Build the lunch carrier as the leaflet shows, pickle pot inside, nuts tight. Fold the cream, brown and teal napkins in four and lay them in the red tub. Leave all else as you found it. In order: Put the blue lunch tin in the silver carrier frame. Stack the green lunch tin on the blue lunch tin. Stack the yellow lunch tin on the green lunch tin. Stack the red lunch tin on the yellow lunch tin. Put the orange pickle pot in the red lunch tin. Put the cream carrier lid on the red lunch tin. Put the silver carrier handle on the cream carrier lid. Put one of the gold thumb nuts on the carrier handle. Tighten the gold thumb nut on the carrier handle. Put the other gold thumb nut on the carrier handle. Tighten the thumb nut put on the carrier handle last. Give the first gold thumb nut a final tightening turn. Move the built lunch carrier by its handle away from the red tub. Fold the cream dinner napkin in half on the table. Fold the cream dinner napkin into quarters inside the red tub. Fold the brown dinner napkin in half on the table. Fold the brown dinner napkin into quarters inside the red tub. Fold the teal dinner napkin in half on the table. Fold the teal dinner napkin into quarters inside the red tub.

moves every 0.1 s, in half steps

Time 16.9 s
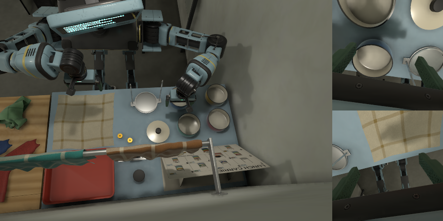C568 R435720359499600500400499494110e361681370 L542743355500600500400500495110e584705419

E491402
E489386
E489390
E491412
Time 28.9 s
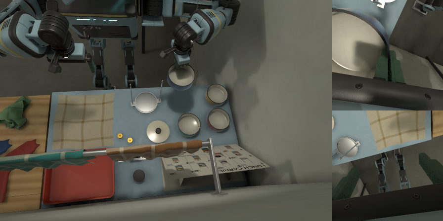C568 R435680359499600500400499494110e367658369 L533707389500600500473500596002e589672442

L431460491500508500500
L420476490498506501500
L412490489498506501500
L407496490498508501500e456454423
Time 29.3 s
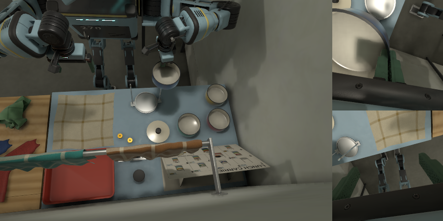C568 R435680359499600500400499495110e367658369 L515703387500600500478500597002e583663426

L413500490500506500500e453454428
L421500491500506500500
L438500493
L458500495498502501500
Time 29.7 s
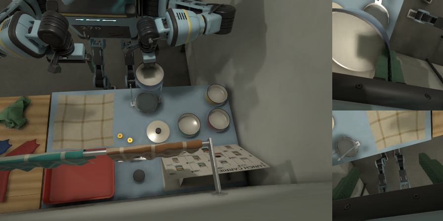C568 R435680359499600500400499495110e367658369 L500703385501600500481500598002e573654412

L478500498498502501500
hold
hold
hold
hold
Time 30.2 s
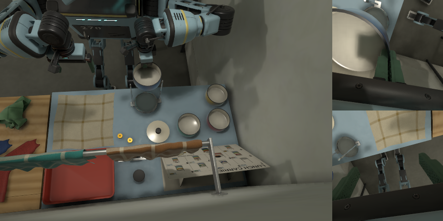C568 R435680359499600500400499494110e367658369 L498703385500600500482500598002e571654410

L502512499
L502530499
L501550502
L501564502e505524493
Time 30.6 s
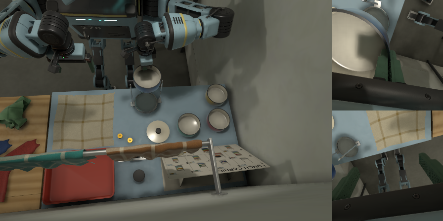C568 R435680359499600500400499495110e367658369 L498709385500600500482500598002e572657409

L500572500e504526492
L498578501e504532489
L501582502e500538487
L501582502e500538487
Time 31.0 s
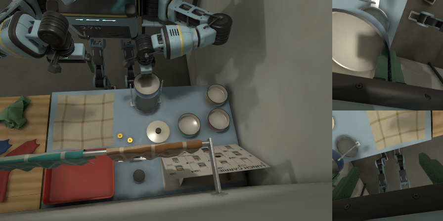C568 R435680359499600500400499495110e367658369 L498726385500600500482500598002e572664406

L500580500e503538488
Re500500500 L500580500e497538487
L501580502e494538487
L501578502e496540488
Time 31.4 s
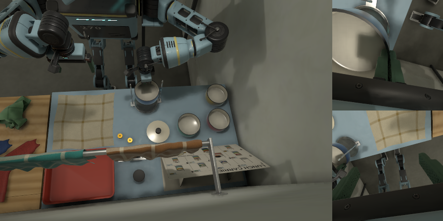C568 R435680359499600500400499494110e367658369 L498745385500600500482500598002e572672403

L500570500e493536488
L500564500
L500556500
L500546500
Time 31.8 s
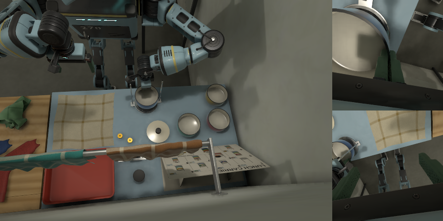C568 R435680359499600500400499494110e367658369 L498759385500600500482500598002e570680401

L500532500
L500520500
L500510500
hold
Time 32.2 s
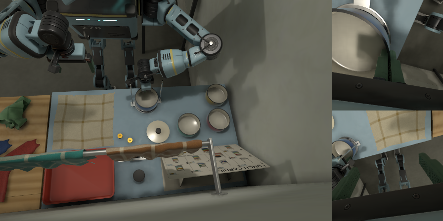C568 R435680359499600500400499494110e367658369 L499765385500600500482500598002e570683400

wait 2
L499500498
L499504498
L499506498
L499508498
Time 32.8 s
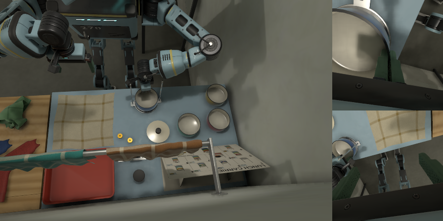C568 R435680359499600500400499495110e367658369 L498766385500600500482500598002e570684400

L499510498
L500510500
L500508500
L500506500
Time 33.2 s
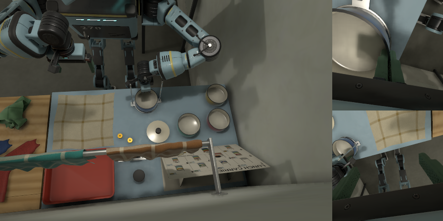C568 R435680359499600500400499495110e367658369 L498768384500600500482500598002e569685399

hold
hold
hold
L500500500501500502531
hold
